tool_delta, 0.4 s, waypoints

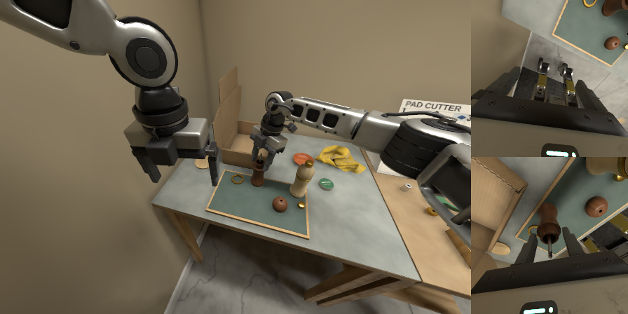R 85 386 393, -17 98 -13, 59 0 -81, 50. L -101 241 204, 0 100 0, 100 0 -7, 110. Base. Camera 508, 0 67 74, 100 0 0

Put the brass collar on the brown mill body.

R478497501500511500520 B500500500
